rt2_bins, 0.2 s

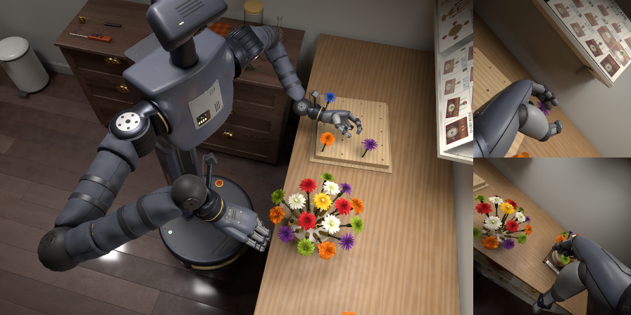R 442 -220 1238, 0 -1 -100, 87 49 0, 96, tips 15 -12 123, 21 106 124, 4 106 125, -13 107 122, -28 104 102. L 448 428 985, 92 -39 -6, -39 -92 -1, 28, tips 15 -25 124, 24 -68 125, 6 -68 125, -10 -40 66, -21 -39 59. Base. Camera 649 -461 2076, -36 40 -84, 76 66 -1

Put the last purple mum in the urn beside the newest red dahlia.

0 128 128 128 128 128 128 0 128 128 128 128 128 128 128 128 128 128 128 128 128 128 128 131 150 97 136 135 132 181 128 128 128 128 128 128 128 128 128 128 128 128 128 128 128 128 128 128
